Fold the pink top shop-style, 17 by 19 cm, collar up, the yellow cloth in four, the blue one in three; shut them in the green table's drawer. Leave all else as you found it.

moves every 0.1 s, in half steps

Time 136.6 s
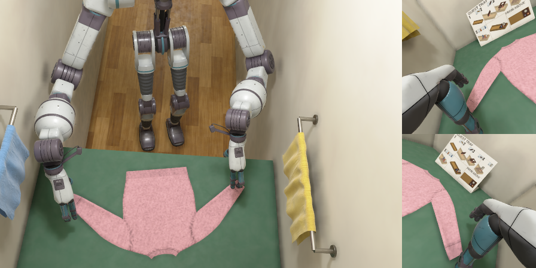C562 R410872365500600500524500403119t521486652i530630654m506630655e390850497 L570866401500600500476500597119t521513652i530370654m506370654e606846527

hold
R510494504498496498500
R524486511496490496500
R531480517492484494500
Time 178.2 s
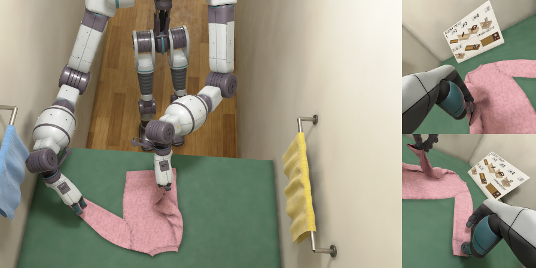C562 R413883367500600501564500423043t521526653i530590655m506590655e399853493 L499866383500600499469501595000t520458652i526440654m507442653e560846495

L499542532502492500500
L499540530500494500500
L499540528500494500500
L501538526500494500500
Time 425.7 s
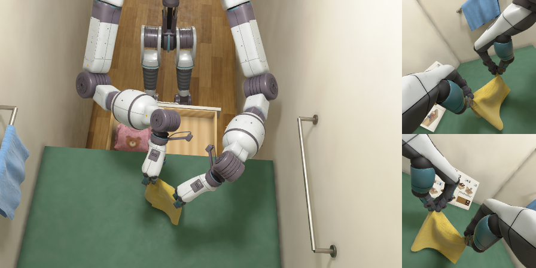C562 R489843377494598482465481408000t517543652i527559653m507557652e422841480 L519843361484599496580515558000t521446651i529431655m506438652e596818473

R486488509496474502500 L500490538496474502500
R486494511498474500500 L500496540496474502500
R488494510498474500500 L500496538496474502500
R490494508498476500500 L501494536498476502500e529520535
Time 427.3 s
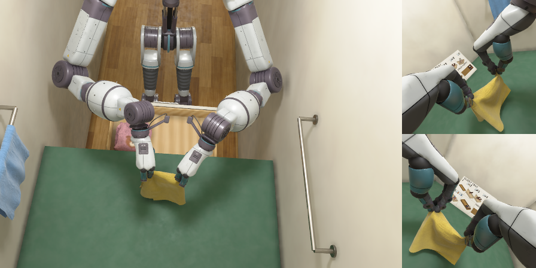C562 R485841381503597478509477403000t517543652i527559653m507558653e398837487 L519841381487598486547519586000t520446651i529432655m506437652e607832493

hold
L498498500
hold
hold
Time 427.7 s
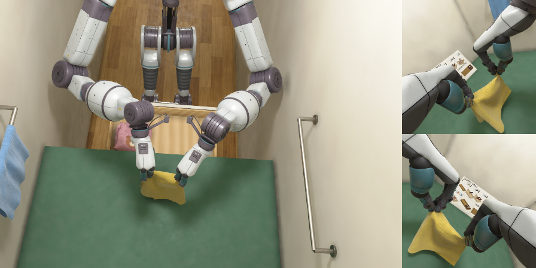C562 R484841381503597478509477403000t517543652i527559653m507558653e398837487 L518840381487598486547519586000t520446651i529432655m506437652e607832492

hold
hold
hold
hold
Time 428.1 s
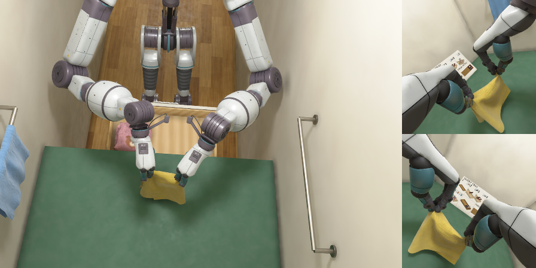C562 R485841381503597478509477403000t517543652i527559653m507558653e398837487 L518840381487598486547519586000t520446651i529432655m506437652e607832492

hold
hold
hold
hold
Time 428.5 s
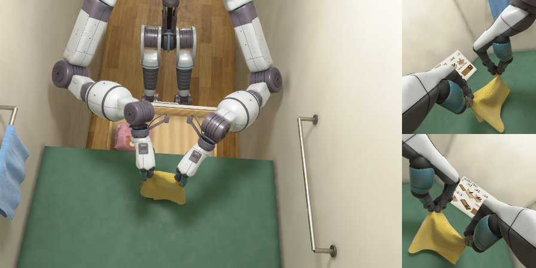C562 R485841381503597478509477403000t517543652i527559653m507558653e398837487 L518841381487598486547519586000t520446651i529432655m506437652e607832492

hold
hold
hold
hold
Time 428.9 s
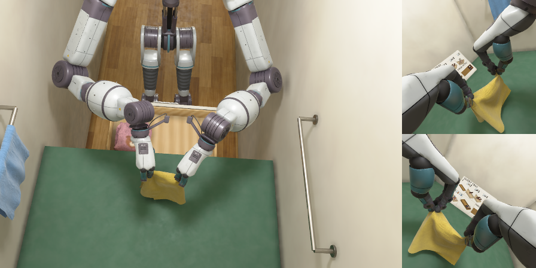C562 R485841381503597478509477403000t517543652i527559653m507558653e398837487 L518841381487598486547519586000t520446651i529432655m506437652e607832492

hold
hold
hold
hold
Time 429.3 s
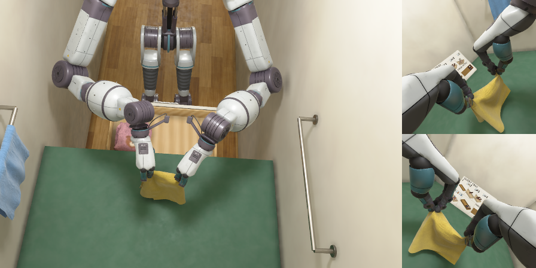C562 R485841381503597478509477403000t517543652i527559653m507558653e398837487 L518841381487598486547519586000t520446651i529432655m506437652e607832492

hold
hold
hold
hold
hold
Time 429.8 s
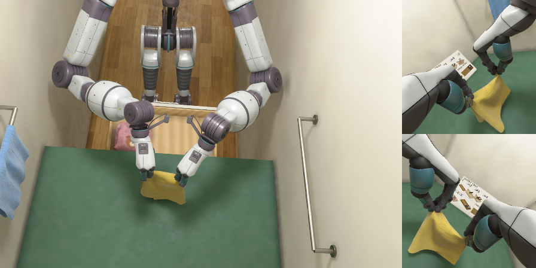C562 R485841381503597478509477403000t517543652i527559653m507558653e398837487 L519841381487598486547519586000t520446651i529432655m506437652e607832492

Le488508504
Le468528509
Le449542512
Le441546514
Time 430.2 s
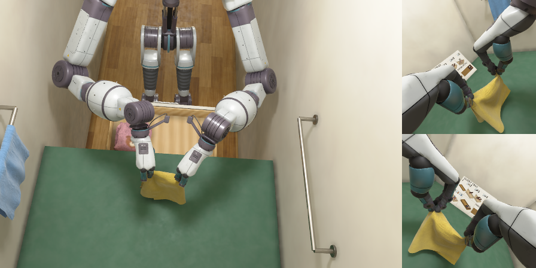C562 R485841382503597478509478403000t517543652i527559653m507558653e398837487 L519841381487598486547519586000t520446651i529432655m506437652e601838494

Le437540513
Le435536513
Le439532512
hold
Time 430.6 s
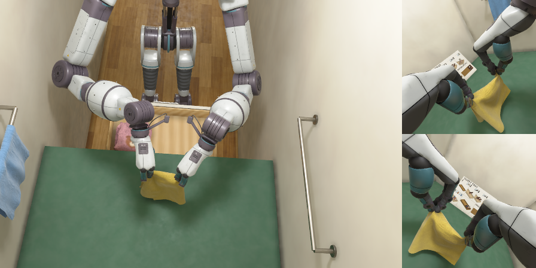C562 R484841381503597478509477403000t517543652i527559653m507558653e398837487 L518840381486598486547519586000t520446651i529432655m506437652e587846497

L500500500
L502498498
hold
hold
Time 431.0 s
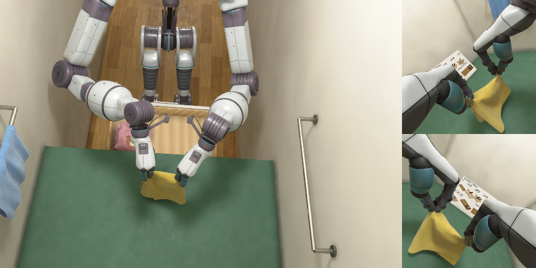C562 R485841381503597478509477403000t517543652i527559653m507558653e398837487 L519841380487598486547519586000t520446651i529432655m506437652e586846497

hold
Re514514507
Re531530515
Re541538522
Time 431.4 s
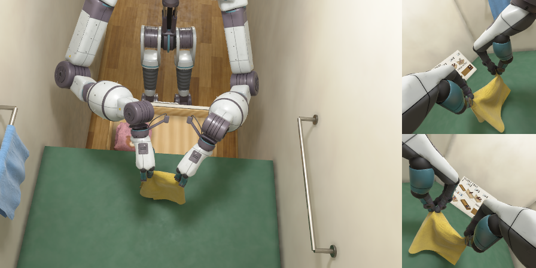C562 R484841381503597478509477403000t517543652i527559653m507558653e401840489 L518841380487598486547519586000t520446651i529432655m506437652e586846497

Re533528517
hold
hold
hold
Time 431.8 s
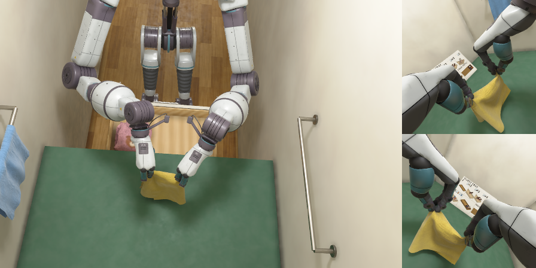C562 R485841382503597478509477403000t517543652i527559653m507558653e405844491 L519840380487598485547519586000t520446651i529432655m506437652e586846497

hold
hold
hold
B493501500
B480502500
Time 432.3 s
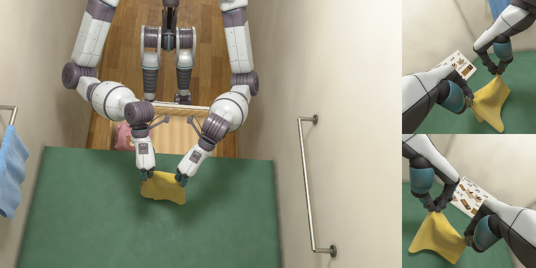C562 R485841382503597478509477403000t517543652i527559653m507558653e405844492 L519841380487598486547519586000t520446651i529432655m506437652e587846498

B466503500
B453505500
B445506500
B442506501
